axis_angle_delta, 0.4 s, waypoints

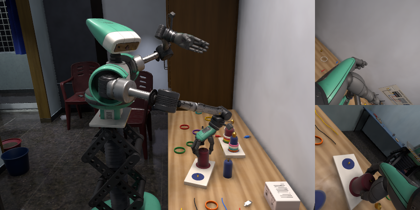R 474 -232 91, 0 0 -100, -97 -25 0, 50, tips 15 17 124, 24 81 125, 6 81 125, -10 40 63, -21 40 57. L 459 -63 611, 50 -84 -20, -80 -54 26, 96, tips 15 12 123, 21 -106 124, 4 -106 125, -13 -107 122, -28 -104 102. Base. Camera 309 -1353 742, -5 94 -33, 100 4 -4

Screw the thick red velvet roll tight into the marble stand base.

right position: 0.0 0.0 -0.1; rotation: 0.01 -0.01 -1.00 42.3; gripper: 3.5; thumb: 0.1 1.7 -0.3; index: -0.1 -1.0 -0.1; middle: 0.0 -1.2 -0.2; ring: 0.0 0.0 -0.4; little: 0.0 0.0 -0.2
left position: 0.0 0.0 0.0
base: 0.0 0.0 0.0
